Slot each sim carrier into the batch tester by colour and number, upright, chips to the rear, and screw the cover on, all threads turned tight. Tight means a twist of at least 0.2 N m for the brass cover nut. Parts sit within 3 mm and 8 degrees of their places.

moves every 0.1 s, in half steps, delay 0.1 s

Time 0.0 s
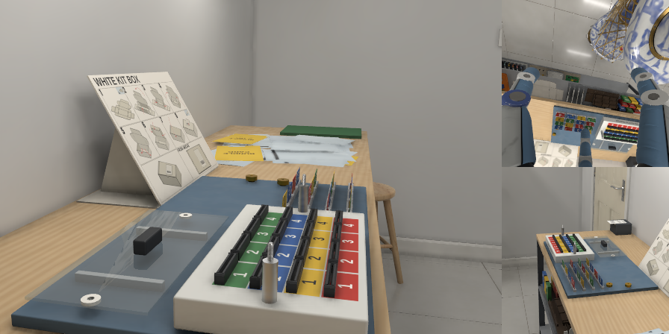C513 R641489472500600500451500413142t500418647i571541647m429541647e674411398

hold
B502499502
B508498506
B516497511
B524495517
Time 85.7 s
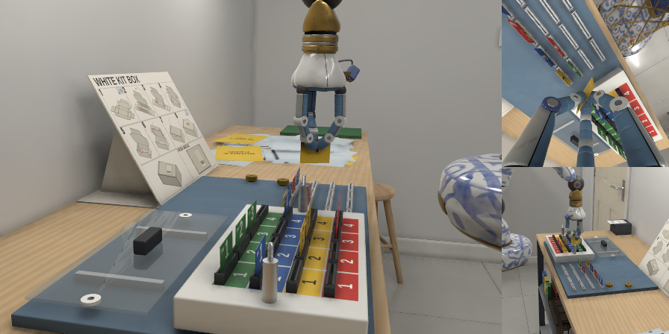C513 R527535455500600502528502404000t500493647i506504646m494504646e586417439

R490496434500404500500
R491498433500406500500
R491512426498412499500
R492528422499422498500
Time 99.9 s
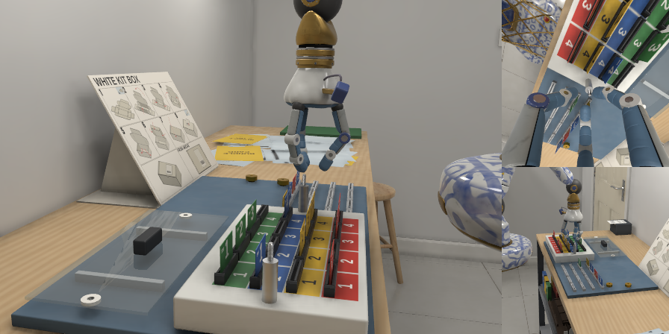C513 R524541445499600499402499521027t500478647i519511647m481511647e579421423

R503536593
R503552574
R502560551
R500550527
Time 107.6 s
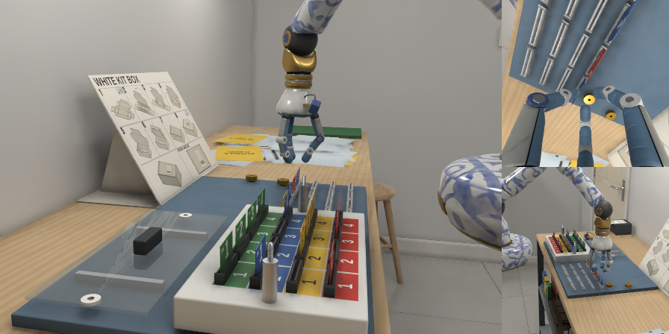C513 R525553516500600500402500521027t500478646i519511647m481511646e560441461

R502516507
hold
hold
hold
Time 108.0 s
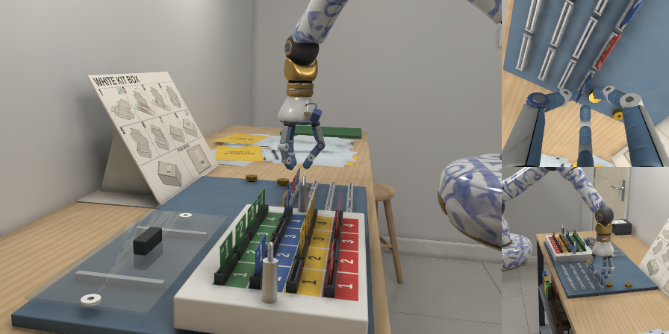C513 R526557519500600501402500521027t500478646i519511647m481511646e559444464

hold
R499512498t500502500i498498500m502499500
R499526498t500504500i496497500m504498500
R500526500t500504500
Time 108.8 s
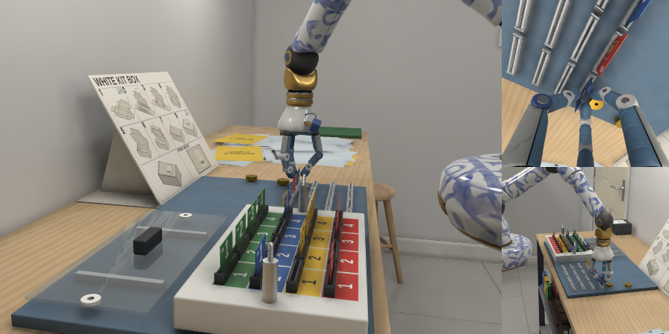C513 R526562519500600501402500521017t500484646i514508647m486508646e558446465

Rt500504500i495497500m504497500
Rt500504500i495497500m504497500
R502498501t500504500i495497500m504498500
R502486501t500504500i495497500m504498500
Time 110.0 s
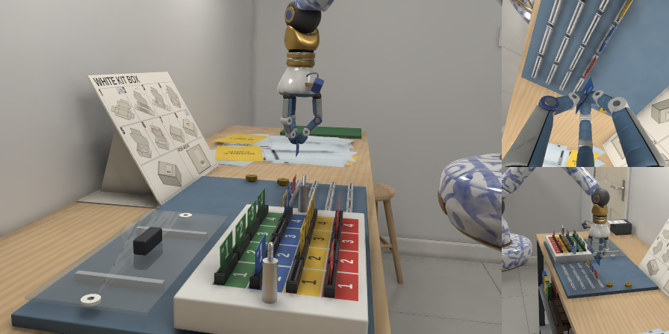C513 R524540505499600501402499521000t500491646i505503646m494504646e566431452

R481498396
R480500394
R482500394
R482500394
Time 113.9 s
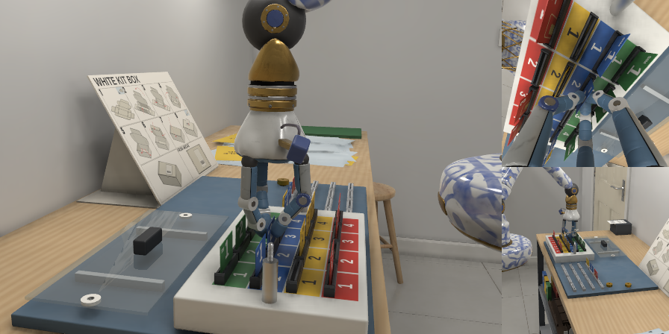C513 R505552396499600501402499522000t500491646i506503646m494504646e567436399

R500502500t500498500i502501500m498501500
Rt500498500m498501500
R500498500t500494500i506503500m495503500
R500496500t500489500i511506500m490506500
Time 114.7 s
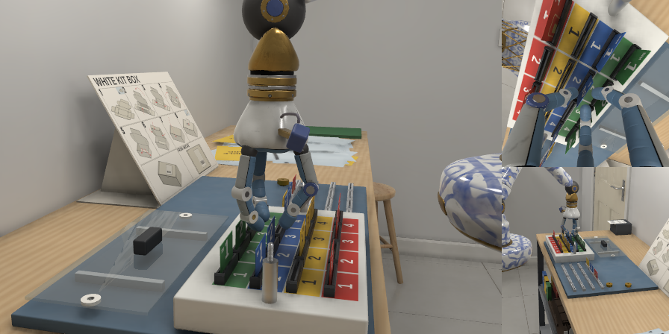C513 R505549397499600501402499522025t500479646i517510646m483510646e568434400

R513450569
R515466588
R518484599
R519498604
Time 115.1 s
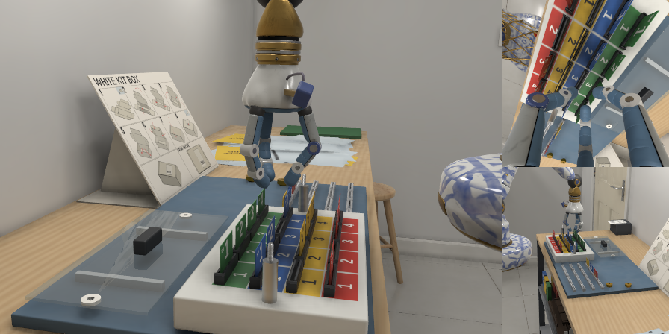C513 R508539414499600500402499522027t500478646i518511646m481511647e573427409

R517508603
R517510603500498500500
R518512601
R520512602e485504535
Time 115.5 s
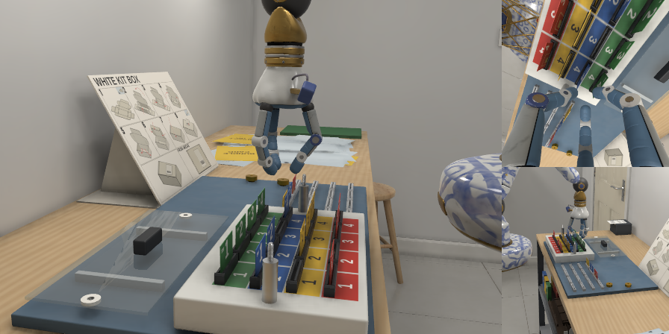C513 R512540437499600500402499521027t500478646i518511646m481511647e573425419

R517512603
R518512601
R517512603
R517512603
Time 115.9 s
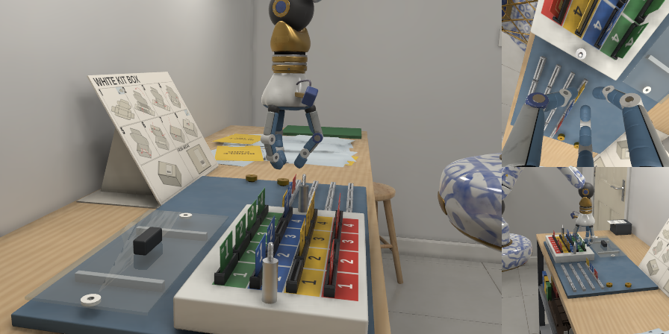C513 R515543460500600500402500521027t500478646i518511646m481511647e569426428

R518512601
R518512601
R518518601
R516524599
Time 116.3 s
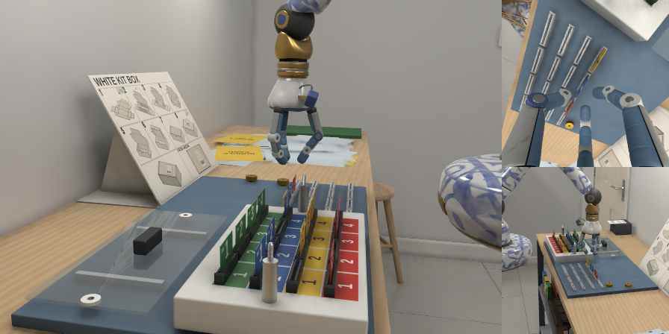C513 R519546483500600500402500521027t500478646i518511646m481511647e566429440

R515532588
R512540570
R506536542
R503528518
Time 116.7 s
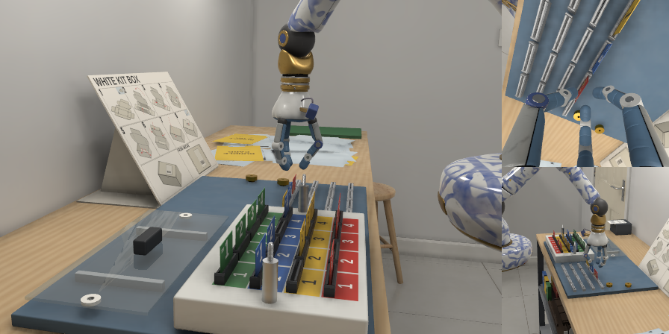C513 R522553500500600500402500521027t500478646i518511646m481511647e561436452

R501514504
R500504500
hold
hold
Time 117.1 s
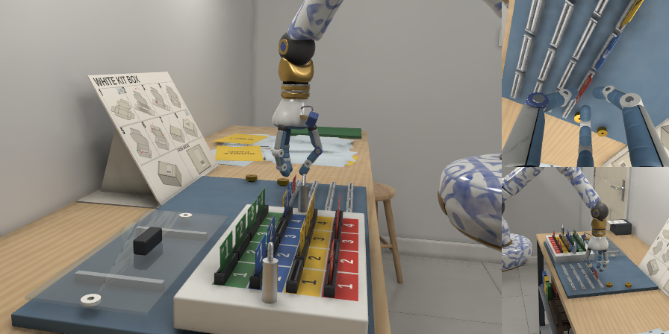C513 R522557502500600501402500521027t500478646i518511646m481511647e560439455

hold
R500512500t500502500i498499500m502498500
R500526500t500504500i496498500m504497500
R500526500
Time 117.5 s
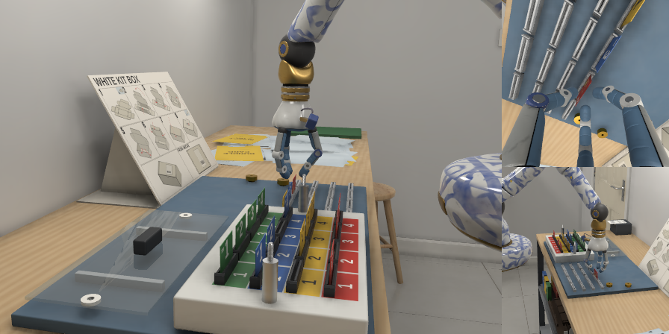C513 R522559502500600501402500521026t500479646i518510646m482510647e559439455

R500518500t500504500i496498500m505498500e492510500
Rt500504500i496498500m505498500e494506498
Rt500504500i496498500m505498500
Rt500504500i496498500m505497500
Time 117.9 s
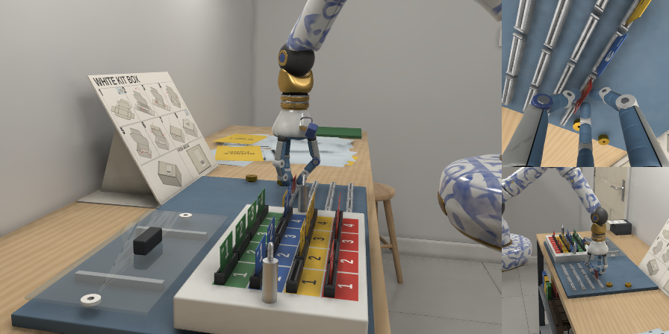C513 R522562502500600501402500521015t500484646i513508646m487508647e557442456

R502500501t500504500i496497500m505497500
Rt500504500i496497500m505497500
R500498500t500504500i496497500m505497499
R501486498t500504500i496497500m505497499
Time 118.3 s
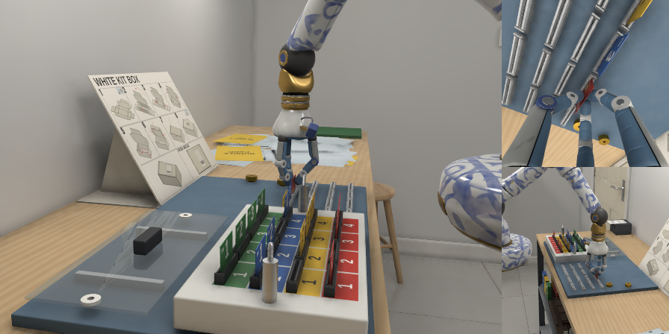C513 R522562502500600501402500521004t500489646i509505647m492505647e557442456

R501470498t500499500i495497500m501499500
R502446494t500502499i496498498m503498498
R500424485500498500500t500507496i492495494m509495494
R502418465500488500500t500511495i488493491m514492491
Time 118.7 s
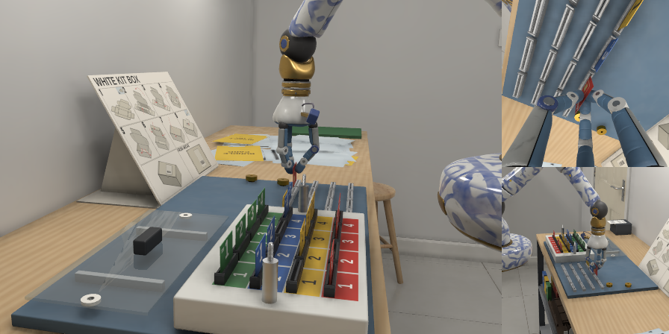C513 R522553501500600501402500521002t500489647i507504647m493504647e560438453

R503422440500476500500t500511494i487493490m514492490
R502444417500456500500i487493492m514492491
R502466402501436498500
R501482400501420498500e537470461
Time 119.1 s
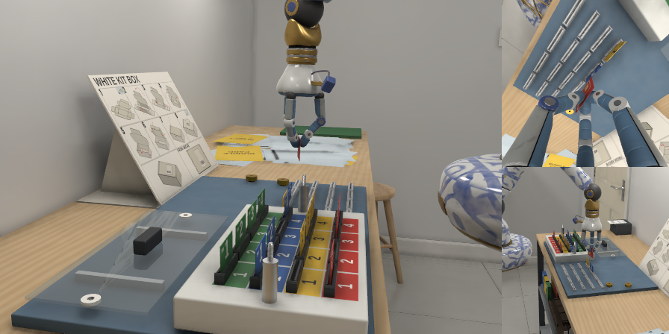C513 R523539489499600501400499502000t500491646i506503646m495503646e571426444

R503492401501410498500i487493492e531476467
R502494402501406498500e530480476
R503494407498404499500e529484481
R503494407498404499500
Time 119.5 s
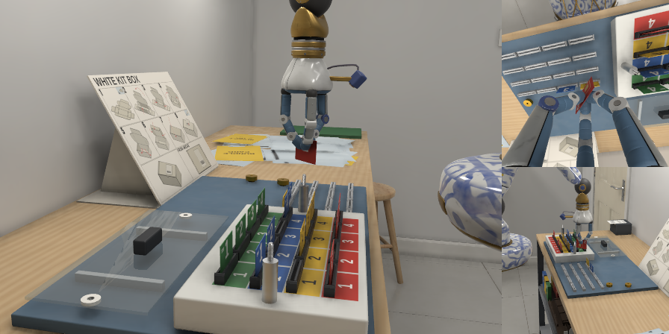C513 R524536464500600502426501433000t500491646i506503646m495503646e579420437

R501494406501404498500
R501494406501406498500
R503496407498406499500
R503494407498404499500
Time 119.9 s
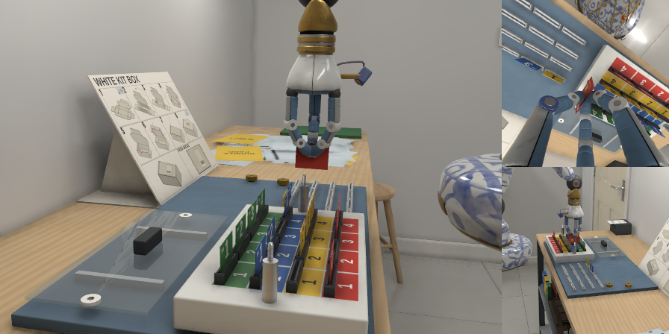C513 R524535446500600502481502402000t500491646i506503646m495503646e584418433

R503494407500404500500
R503494407501406498500
R503494407499406498500
R502496402498408499500
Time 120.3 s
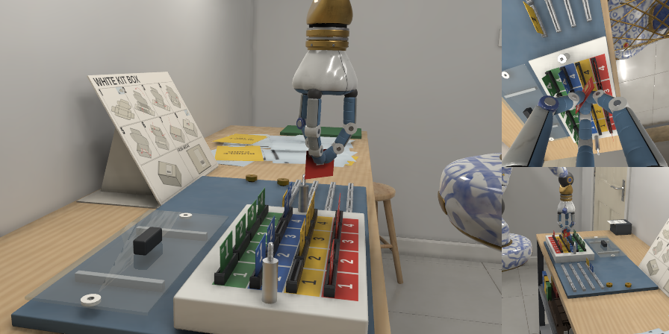C513 R525534422500600502560502420000t500491646i506503646m495503646e586417430

R501498400498414499500
R501510400498430499500
R503526405498448499500
R503546428500470500500
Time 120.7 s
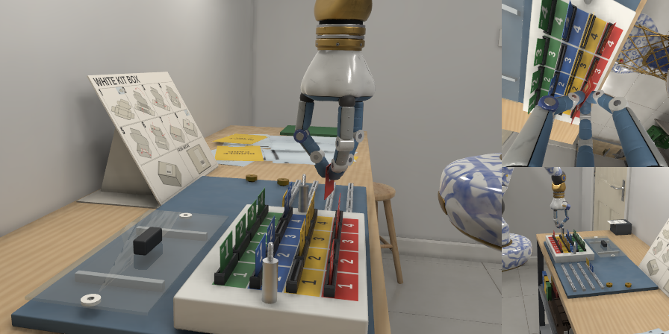C513 R526536400500600501595501468000t500491646i506503646m495503646e583418425

R501560456500486500500
R498552479e469522478
R500534494498500501500e483514487
R502516499
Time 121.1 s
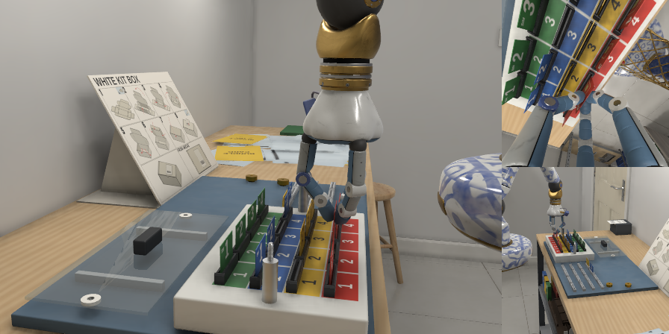C513 R526546391500600502598500479000t500491646i506503646m495503646e575424419

hold
hold
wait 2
R500504500
R500510500502500499500
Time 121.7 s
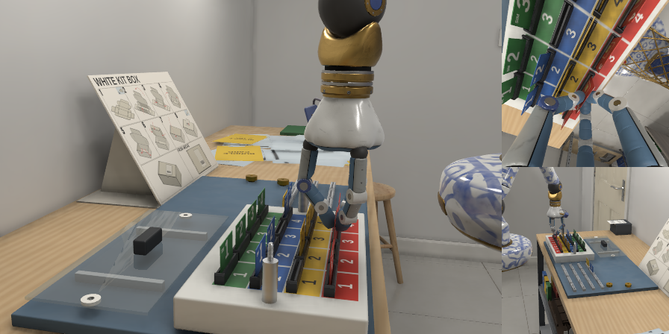C513 R526548391499600501598501478000t500491646i506503646m495503646e574424419

R500514500
R500516500
R500516500
R500516500
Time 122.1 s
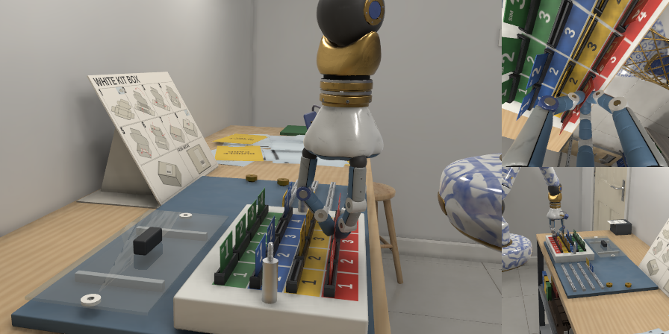C513 R526551391500600502598500478000t500491646i506503646m495503646e572426418

R499514502
hold
R500506500
hold
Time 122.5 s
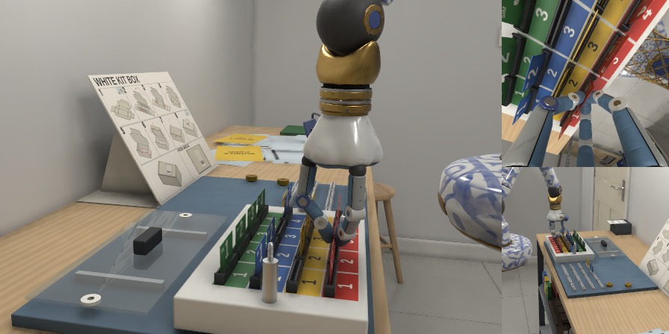C513 R526553391500600502598501478000t500491645i506503646m495503646e570427417

hold
R502504501t500507497i490494494m510494494
R502502501t500502499i497498498m504498498
Rt500499500i501500500m499500500
Rt500499500i501501500m499501500
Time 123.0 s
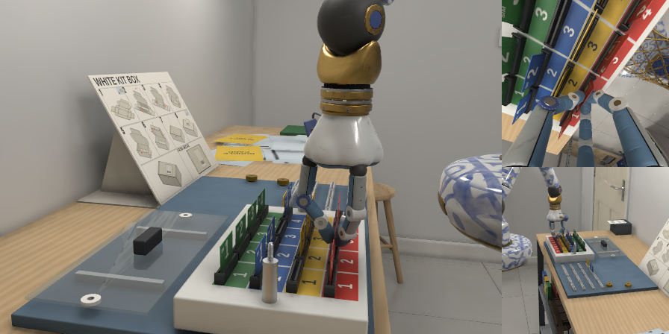C513 R527553391500600502598501478000t500491646i507504646m494504646e571427417

Rt500498500i501501500m498501500
Rt500498500i502501500m498501500
R502498501t500494500i506503500m494503500
R502496501t500488500i510506500m489506500
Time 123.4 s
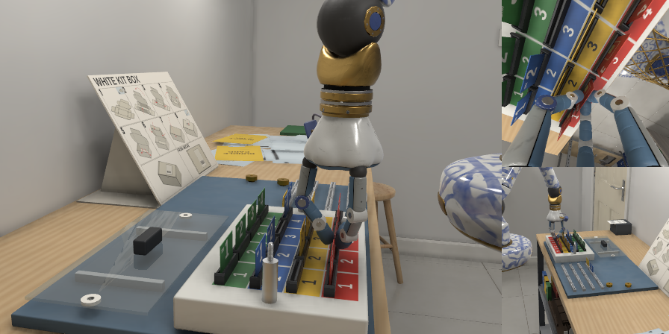C513 R527553391500600502598501478005t500488646i508505646m492505647e570427417

R500486500t500491500i510506500
R499472502
R500448513500504500500m496502500
R498428527500510500500
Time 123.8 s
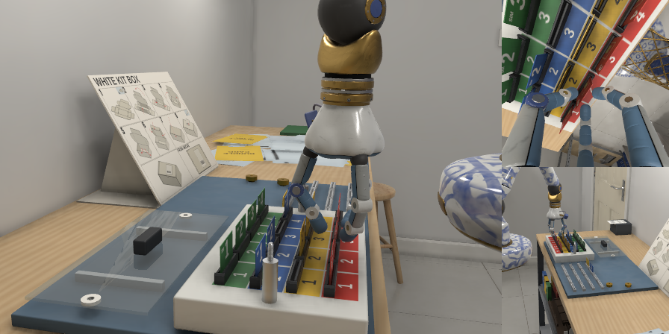C513 R527549391500600502598501478026t500478646i518511646m482510646e572425418

R497432551500530500500
R494450575500552500500
R493474588500572500500
R493494588500588500500
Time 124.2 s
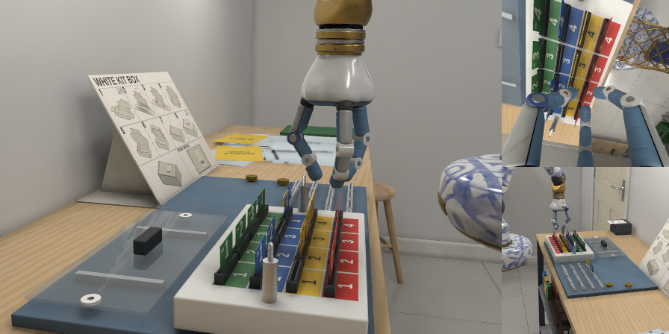C513 R526535404500600502587501450028t500478646i519511646m481511646e582419425

R494506584500594500500
R494510582500594500500
R495510580502594501500
R493510579502594501500e491502503
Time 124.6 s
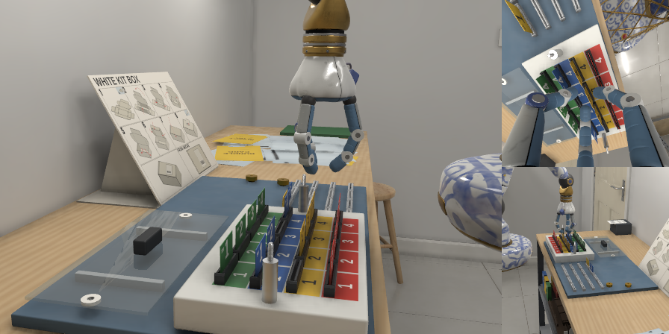C513 R524537423500600501532501405028t500478646i519511646m481511646e584418429

R493510579499594502500e486504504
R493512579499594502500e485506508
R495512580500594500500
R494510577500594500500
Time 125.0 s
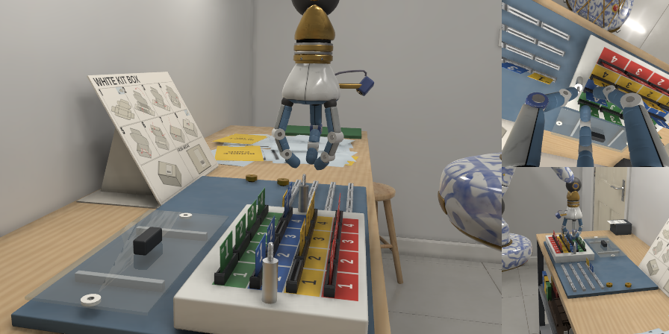C513 R522539441500600500461500408028t500478646i519511646m481511646e581419430

R494510577502594501500
R493510579502594501500
R494512582500594500500
R493512586500592500500
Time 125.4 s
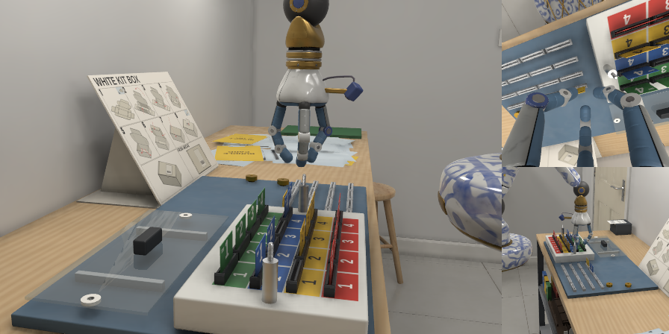C513 R521541459500600501409500458028t500478646i519511646m481511646e576422433

R493520592500582500500
R493530594500568500500
R493546579500546500500
R495556557501524502500
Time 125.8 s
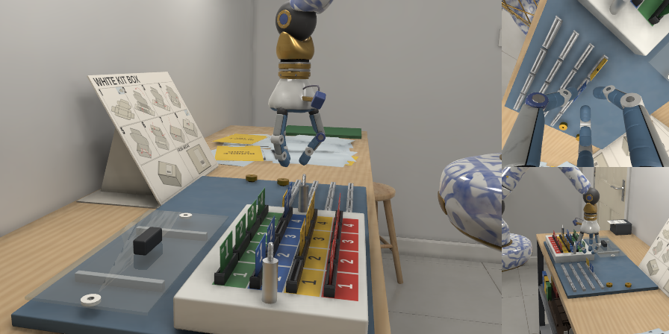C513 R519547479500600500401500515028t500478646i519511646m481511646e567428439

R497550530
R501534511e479520506
R500516500e490510497
hold
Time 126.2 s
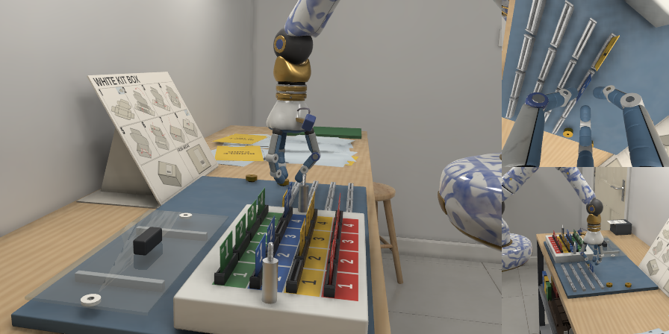C513 R518557485499600501402499521028t500478646i519511646m481511646e560435444

R500498500500500500500
hold
hold
R500512500t500502500i498499500m502499500
R500524500t500504500i496498500m504498500
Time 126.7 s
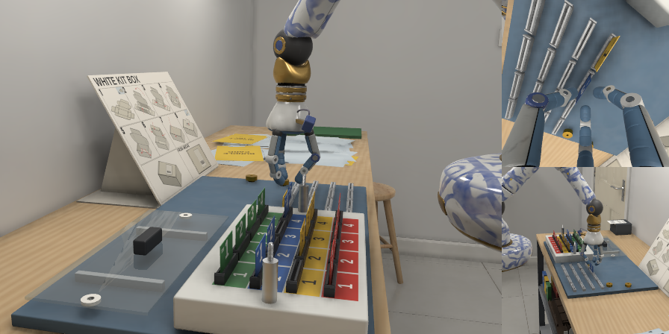C513 R518557485499600501402499521028t500478646i519511646m481511646e559436444

R500524500
R500518500t500504500i496498500m504498500
R500510500t500504500i496497500m504497500
Ri496497500m504497500
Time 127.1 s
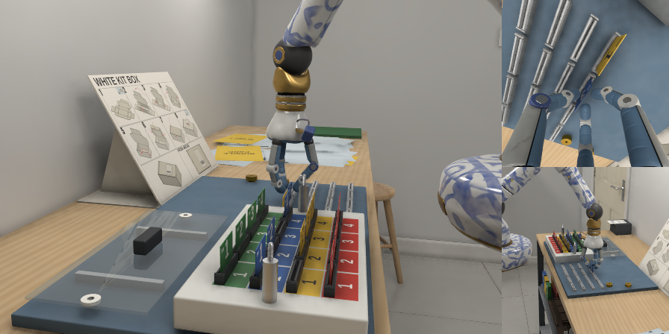C513 R518561485500600501402499521020t500482646i516509646m485509646e557438445

Rt500504500i496497500m504497500
R502498501t500504501i496498500m504498500
Ri496498500m504498500
R502498501t500504500i496498500m505498500
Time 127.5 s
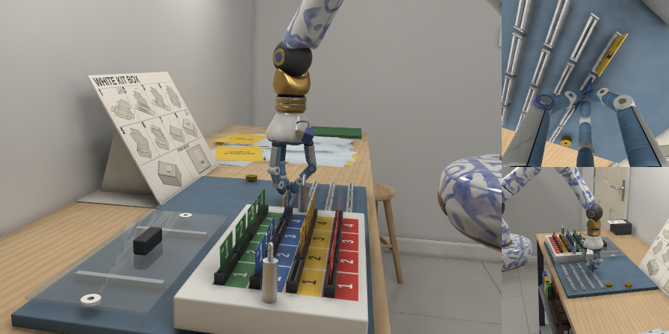C513 R518562485499600501402499521011t500486646i512507647m488506647e557438446

R501488498t500505500i496497500m505497500
R501470498t500506500i495497500m505497500
R500444494t500500499i497498500m501499500
R498424485t500504497i494497496m506496496
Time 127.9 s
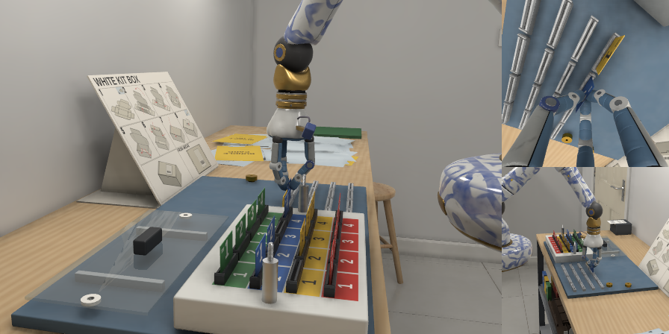C513 R519559485499600501402499521002t500491648i508505647m493505648e559436445

R496416465t500508494i490494492m511493492
R493422441t500512494i487492490m514492490
R489442419
R487464404
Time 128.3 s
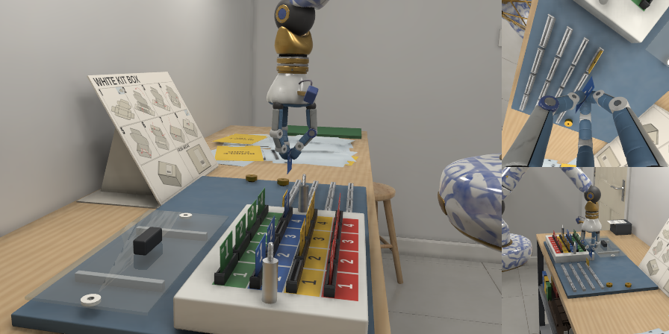C513 R518541477499600501402499521000t500491646i506503646m494503646e568427437

R485480395
R484486393e515492450
R484490393
R486492393
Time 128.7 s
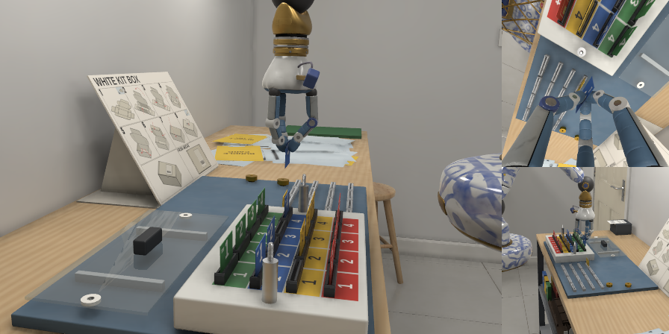C513 R515535454499600501402499521000t500492646i506504646m495504646e574423426

R485492395
R483492395
R485506397
R486524406
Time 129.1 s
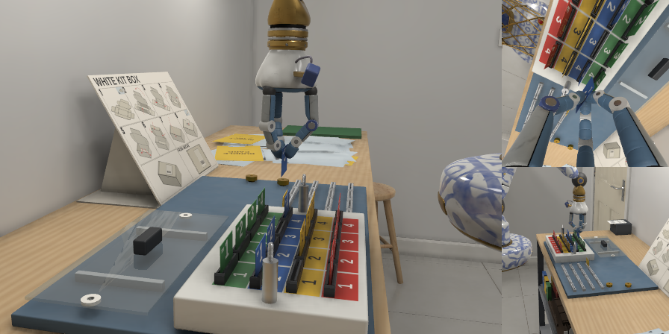C513 R511534430499600501402499521000t500492646i506504646m495504646e577423417

R490546430498500499500
R495560455
R496550480
R500532494
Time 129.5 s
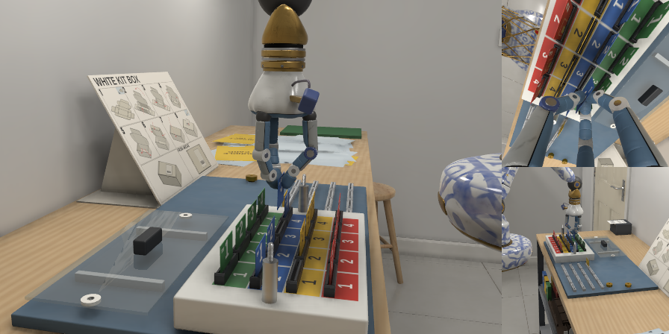C513 R509541415499600501402499521000t500492646i506504646m495504646e572428410

R500516500
hold
hold
hold
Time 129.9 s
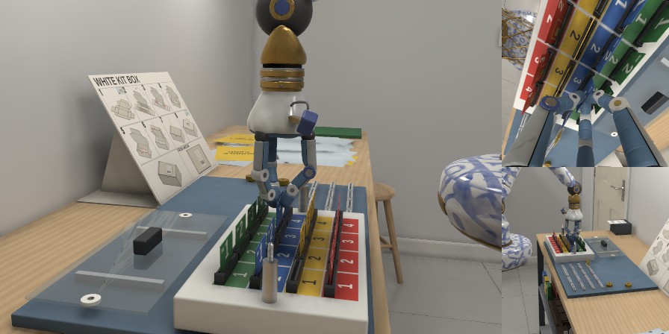C513 R509548413499600500402499521000t500492646i506504646m495504646e570429409

R502500501
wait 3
R500504500501498498500
R500510500
R499514502
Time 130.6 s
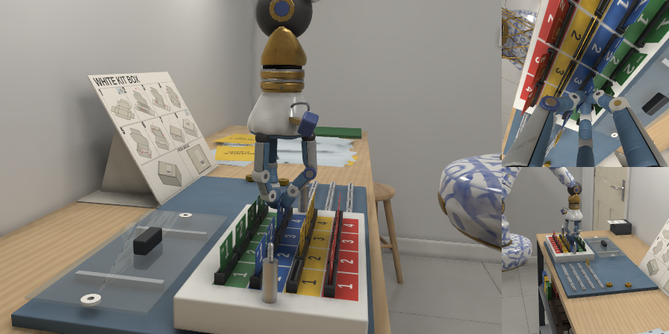C513 R509548413500600500402500520000t500492646i506504646m495504646e569430409

R499516502500498500500
R500516500
R499518498
R500514500
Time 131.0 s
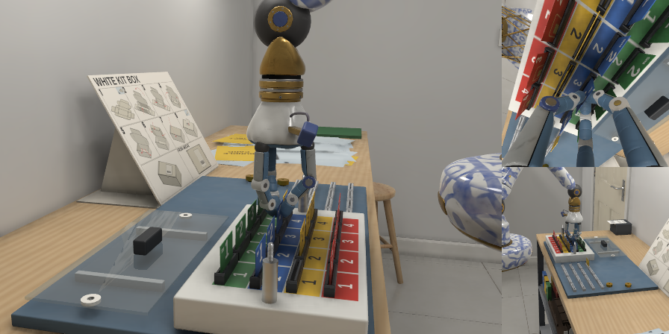C513 R509551414500600500402500519000t500492646i506504646m495504646e567431409

R500508500
R500508500
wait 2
R500504500t500507496i491495494m509494494
Rt500503499i497498498m503498498
R500504500t500499500i501500500m499500500
R500502500t500499500i501500500m499500500
Rt500498500i502501500m498501500
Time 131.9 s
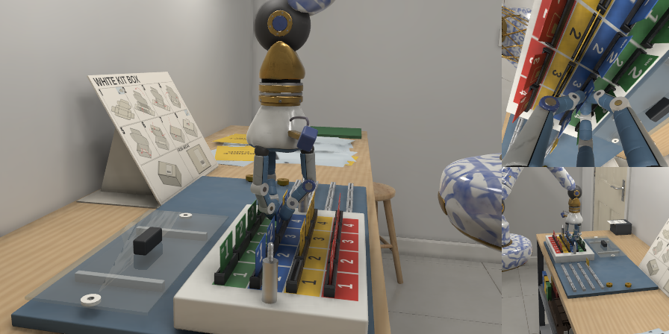C513 R509552413500600500402500519000t500491646i506504646m494504646e567432409

Rt500498500e500502494
R498500501t500494500i505503500m494503500
R498496501t500488500i510506500m488506500
R499486502t500490500i510505501
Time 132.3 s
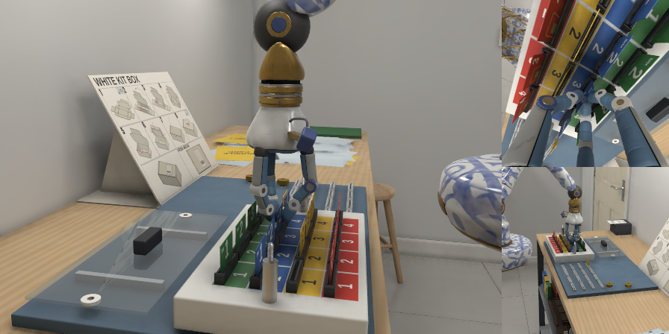C513 R509553414500600500402500519006t500488646i509505646m492505646e567432408

R501472502t500494500
R502454515m497502501
R503442530
R506452556i501501500
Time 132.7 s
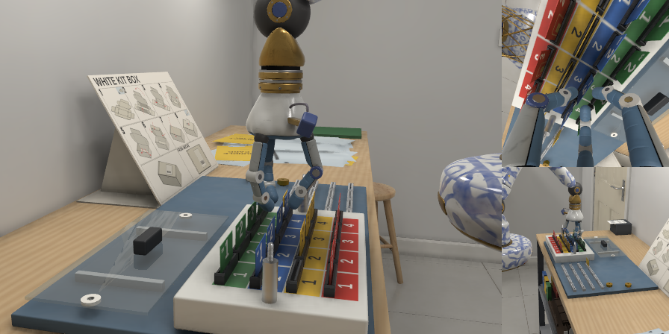C513 R509546415500600500402500519027t500478646i518510647m481511646e570429410

R510472578500502500500
R512494593
R512510600
R512520600
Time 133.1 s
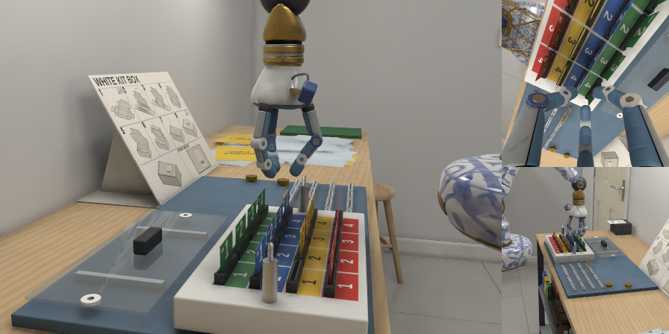C513 R511540431500600500402500520028t500478646i519511647m481511647e573425418

R510524599
R510528599e475514536
R511532595501502502500
R509540580
